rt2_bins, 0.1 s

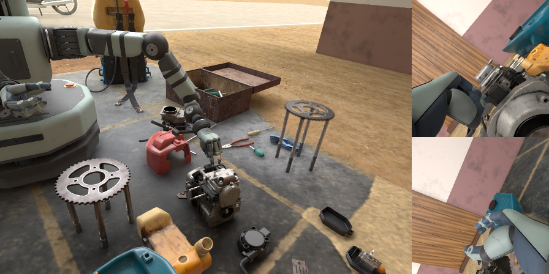R 473 110 422, 48 83 29, 86 -37 -37, 34, tips 13 16 105, 19 63 105, 6 62 105, -9 34 55. L 544 531 156, 58 -2 -82, -82 3 -58, 0, tips 18 -37 67, 15 -39 104, 5 -37 62, -8 -34 56. Camera 1103 146 646, -73 46 -51, 50 86 6

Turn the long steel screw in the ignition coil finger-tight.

0 128 128 128 128 128 128 149 128 128 128 128 128 128 128 128 128 128 128 128 128 131 128 128 128 128 255 128 128 128 128 128 128 128 128 128 128 128 128
